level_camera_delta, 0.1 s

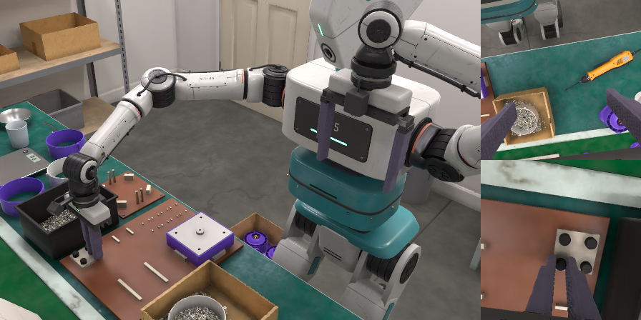R -352 893 937, 0 100 0, -73 -1 68, 14. L 216 480 730, 0 100 0, 72 0 -69, 128. Base. Camera 928, 1 54 84, 100 -3 0

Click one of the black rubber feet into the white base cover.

R503474500500500500486 L500500500 B500500500
